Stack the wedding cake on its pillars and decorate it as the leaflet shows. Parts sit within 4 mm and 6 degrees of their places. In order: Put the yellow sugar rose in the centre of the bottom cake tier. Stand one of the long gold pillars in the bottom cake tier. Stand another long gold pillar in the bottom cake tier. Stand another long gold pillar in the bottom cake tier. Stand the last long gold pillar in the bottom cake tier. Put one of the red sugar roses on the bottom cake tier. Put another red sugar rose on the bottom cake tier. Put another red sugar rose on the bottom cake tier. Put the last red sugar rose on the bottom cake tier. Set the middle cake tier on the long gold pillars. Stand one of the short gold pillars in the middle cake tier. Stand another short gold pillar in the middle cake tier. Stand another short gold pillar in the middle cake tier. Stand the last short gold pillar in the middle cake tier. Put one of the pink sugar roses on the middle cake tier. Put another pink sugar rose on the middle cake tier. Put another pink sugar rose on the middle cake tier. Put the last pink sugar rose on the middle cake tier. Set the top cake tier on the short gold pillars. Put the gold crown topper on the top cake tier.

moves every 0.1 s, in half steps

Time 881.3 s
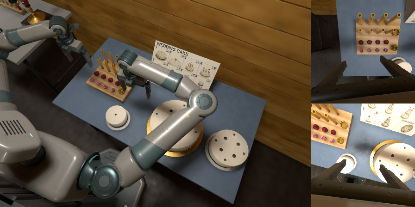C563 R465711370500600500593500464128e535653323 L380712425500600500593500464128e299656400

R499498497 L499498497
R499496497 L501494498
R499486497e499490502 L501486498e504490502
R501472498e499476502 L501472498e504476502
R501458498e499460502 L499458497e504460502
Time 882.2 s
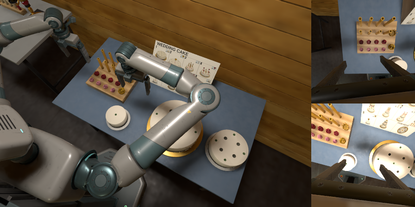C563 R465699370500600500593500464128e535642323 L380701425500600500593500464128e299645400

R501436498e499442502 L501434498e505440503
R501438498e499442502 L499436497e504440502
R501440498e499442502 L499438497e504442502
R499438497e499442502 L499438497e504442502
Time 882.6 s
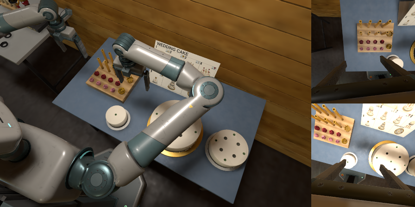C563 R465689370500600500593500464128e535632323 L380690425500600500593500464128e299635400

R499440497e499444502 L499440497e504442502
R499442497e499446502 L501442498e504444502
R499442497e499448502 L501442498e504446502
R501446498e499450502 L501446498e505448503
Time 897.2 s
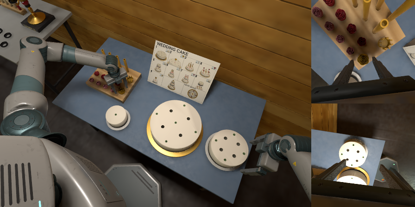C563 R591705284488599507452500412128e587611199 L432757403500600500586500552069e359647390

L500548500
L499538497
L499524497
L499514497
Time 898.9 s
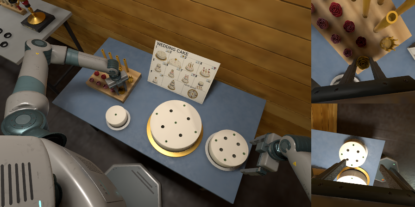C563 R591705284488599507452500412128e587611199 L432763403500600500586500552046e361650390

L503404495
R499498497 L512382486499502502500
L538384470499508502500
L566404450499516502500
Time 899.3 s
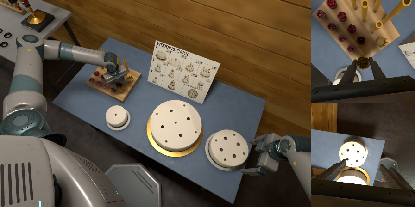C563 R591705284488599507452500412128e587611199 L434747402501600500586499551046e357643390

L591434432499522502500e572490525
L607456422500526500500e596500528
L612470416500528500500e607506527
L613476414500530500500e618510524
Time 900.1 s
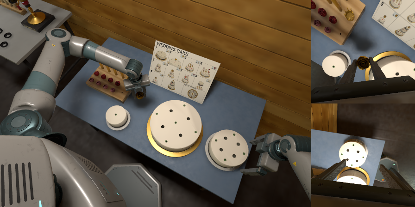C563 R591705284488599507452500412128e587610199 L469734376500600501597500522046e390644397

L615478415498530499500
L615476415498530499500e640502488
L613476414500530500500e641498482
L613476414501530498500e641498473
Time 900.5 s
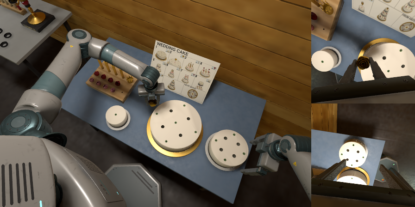C563 R591705284488599507452500412128e587611199 L488731363500600500600500506046e412644396

L613478414501530498500e638496467
L615478415501528498500
L612484416500528500500
L606494419500528500500
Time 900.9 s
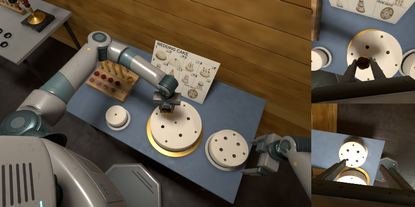C563 R591705284488599507452500412128e587610199 L507728349500600500599500489046e435644390

L581518438499526497500
L549536460499520497500
L521536481499512497500
hold
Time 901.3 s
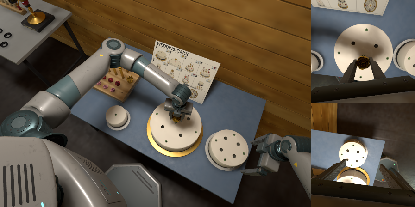C563 R591705284488599507452500412128e587610199 L518732340500600500597500477046e446648383

hold
hold
hold
hold
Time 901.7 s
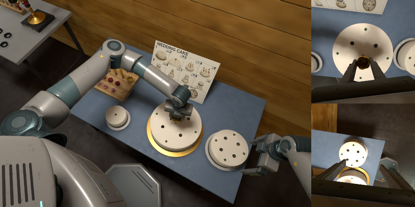C563 R591705284488599507452500412128e587610199 L518733340500600500597500476046e446648383

hold
L496498503
hold
L496498503
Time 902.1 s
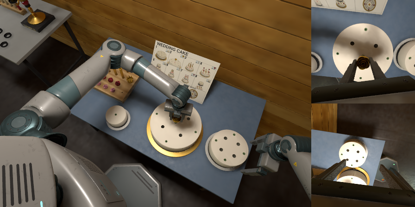C563 R591705284488599507452500412128e587610199 L518733341500600500597500476046e446648383

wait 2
L496508503
L498516504
L498522504
L499522502
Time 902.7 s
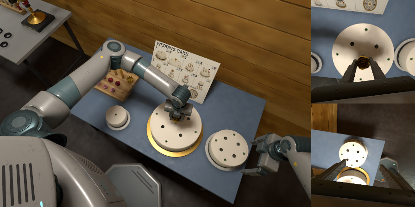C563 R591705284488599507452500412128e587610199 L518735341500600500597500476046e446650383

L497520501
L497520501
L496520500e507506495
L496522500e507506495
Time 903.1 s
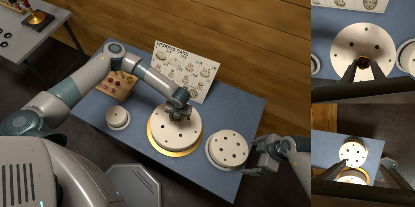C563 R591705284488599507452500412128e587610199 L518739341500600500597500476046e446652382

L498528499e506516492
L498534499e505522491
L498534499
L497530501
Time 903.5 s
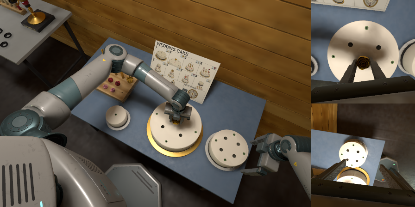C563 R591705284488599507452500412128e587610199 L518744341500600500597500476046e447654381

L497522501
L498514499
hold
hold
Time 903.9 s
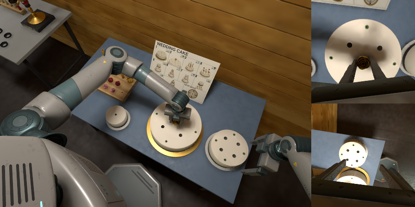C563 R591705284488599507452500412128e587610199 L518747341500600500597500476046e447656381

hold
L497498501500500500513
hold
hold
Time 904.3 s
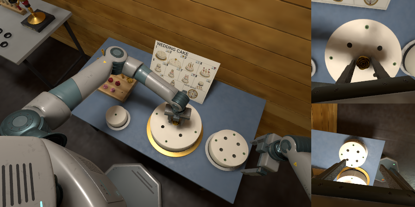C563 R591705284488599507452500412128e587610199 L518747341500600500597500476059e447656381

hold
L496482498
L496456498
L492424507
L483396520
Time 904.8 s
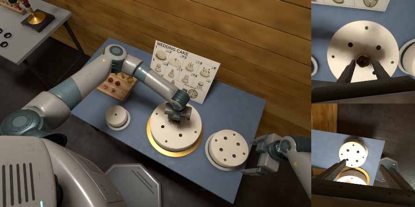C563 R591705284488599507452500412128e587610199 L518742341500600500597500476059e446653382

L461400545500502500500e457438536
L440424575500506500500e427444546
L421458599500508500500e403458550
L412480612499508502500
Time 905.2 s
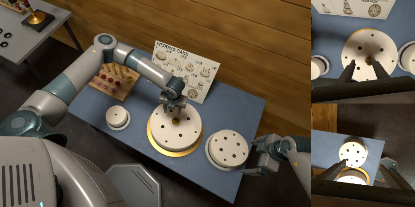C563 R591705284488599507452500412128e587610199 L511729352501600500597499474059e436644389

L409492618499508502500
L406496618499508502500
L406496618500508500500
L406496618502508501500e388486522
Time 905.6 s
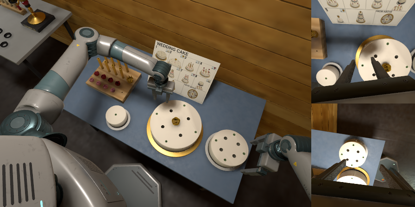C563 R591705284488599507452500412128e587611199 L496728371500600500595500469059e416641395

L406498618502508501476e398486516
L408498619502510501500e402482511
L409498618500510500500
L409496618500508500500
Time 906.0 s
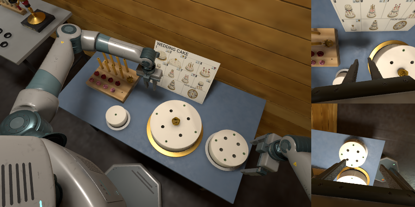C563 R591705284488599507452500412128e587611199 L482728390500600500593500464035e399639398

L407498617500508500500
L407498617502508501500
L407498617502508501500e435488496
L409496618502508501500
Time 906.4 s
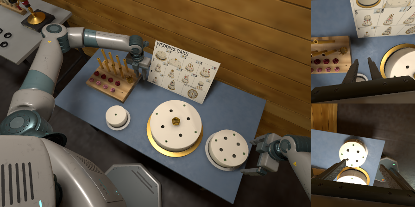C563 R591705284488599507452500412128e587611199 L467728410500600500592500460035e385638397

L409496618500508500500
L409496618500508500500
L409498618502508501500
L409498618502508501500
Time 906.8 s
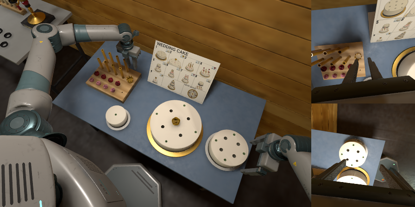C563 R591705284488599507452500412128e587611199 L452727429500600499590500456035e377637396

L417498606502508501500e485500495
L430496590503508499500e494498499
L449496561
L469498534
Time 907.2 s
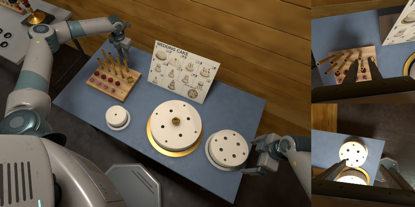C563 R591705284488599507452500412128e587610199 L440727445500600500588500452035e374637396

hold
hold
hold
hold
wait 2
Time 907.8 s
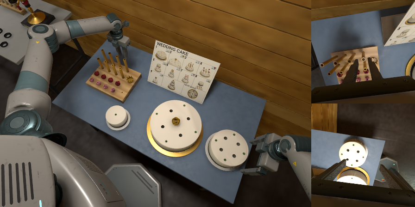C563 R591705284488599507452500412128e587611199 L439727447500600500588500452035e374637396

L502498496
hold
hold
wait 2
L500520496
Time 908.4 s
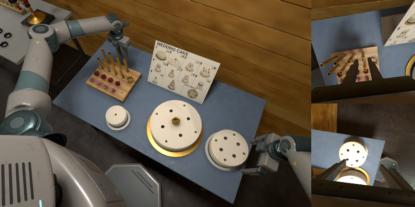C563 R591705284488599507452500412128e587611199 L439727447500600501588500452035e374637396

L500542496
L500566496
L499576497
L499568497500500500500
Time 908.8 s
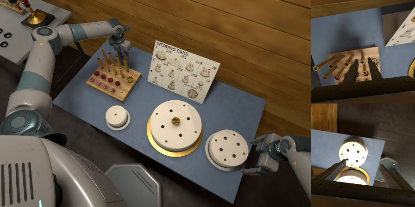C563 R591705284488599507452500412128e587611199 L439736447500600500588500452035e376641396

L497554496
L499534497
L498520499
hold
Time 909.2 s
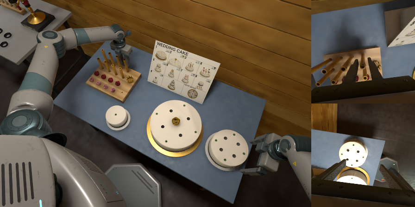C563 R591705284488599507452500412128e587611199 L439744447500600500588500452035e378645395

L499502497
hold
L499498497500500500476
hold
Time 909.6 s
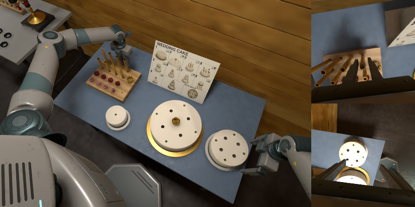C563 R591705284488599507452500412128e587611199 L439744447500600500588500452031e378645395

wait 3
L499498497500500500492
hold
hold
L498470499e503482504
L499438497
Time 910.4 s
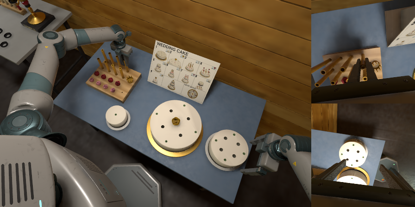C563 R591705284488599507452500412128e587611199 L439744446500600500588500452017e378645395

L503398495
L507376486
L524378461
L542396434
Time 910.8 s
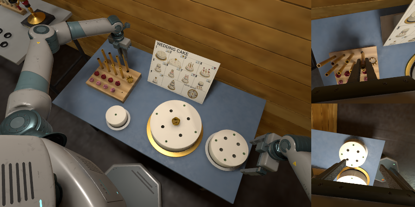C563 R591705284488599507452500412128e587611199 L440727445500600501588500452017e373636396

L561428406e507470504
L573452391e520476505
L578468381
L580474377
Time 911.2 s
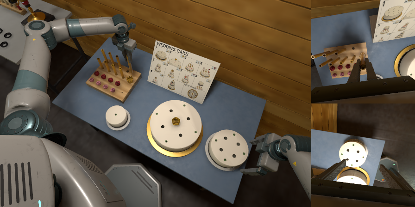C563 R591705284488599507452500412128e587611199 L451717429500600501588501452017e374632396

L581476375
L582476378
L582476378e567494509
L582476378e574492508
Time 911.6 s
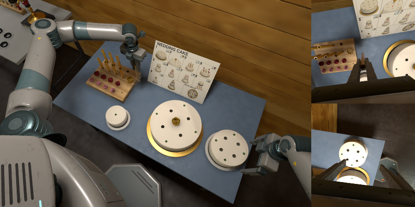C563 R591705284488599507452500412128e587611199 L465713409500600501588501452017e381631397

L580476377e577490508
L580476377e585494505
L580476377e593496502
L582474378e604490499
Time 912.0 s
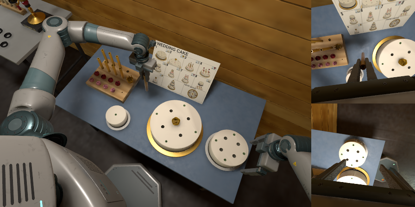C563 R591705284488599507452500412128e587610199 L478709389500600501588500452017e394630398

L580476377
L579478379
L579476379
L579476379
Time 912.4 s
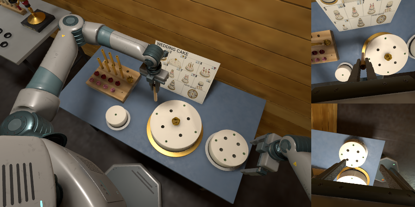C563 R591705284488599507452500412128e587611199 L492706370500600500588500452017e412628397

L579476379e624492473
L582476378e623488466
L582476378
L580478377
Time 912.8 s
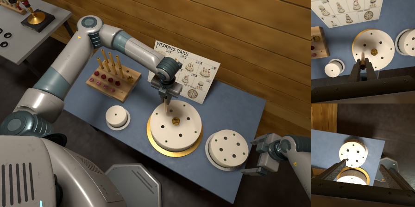C563 R591705284488599507452500412128e587610199 L505702350500600500588500452017e432626392

L579478379
L578486382
L571512390e610512437
L562544404e592528441
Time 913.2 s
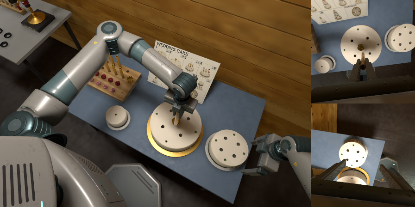C563 R591705284488599507452500412128e587610199 L519700331499600500588501452017e452626382

L542566434
L523570463
L506550483
L500526496
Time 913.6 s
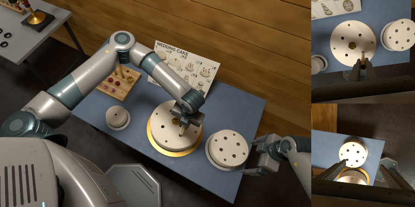C563 R591705284488599507452500412128e587611199 L525711322500600500588500452017e460632376

hold
hold
hold
hold
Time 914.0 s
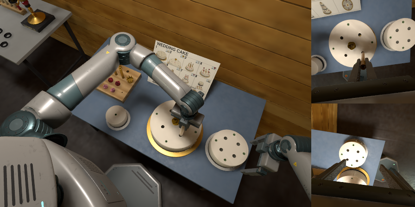C563 R591705284488599507452500412128e587611199 L525712322500600500588500452017e460633376

hold
hold
L494498504
hold
hold
